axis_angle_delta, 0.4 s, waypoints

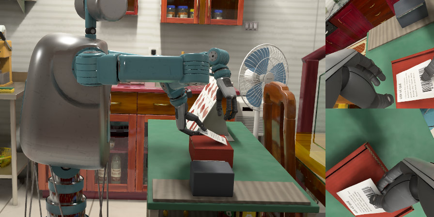R 495 -32 117, 89 4 -46, -46 9 -89, 0, tips 15 40 124, 21 51 125, 3 49 125. L 577 -28 175, -4 13 -99, -29 95 14, 30, tips 15 -25 125, 21 -69 125, 4 -69 126. Base. Camera -10 -1625 510, 21 96 -19, 98 -21 4

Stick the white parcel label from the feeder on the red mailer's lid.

right position: -0.4 0.0 -1.4; rotation: 0.24 0.97 -0.01 3.3; gripper: 0.0; thumb: 0.1 1.1 -0.4; index: -0.1 -0.6 -0.3; middle: 0.1 -0.4 -0.2
left position: 0.0 0.0 0.0; gripper: 3.0; thumb: 0.0 0.0 0.0; index: 0.0 0.0 0.0
base: 0.0 0.0 0.0
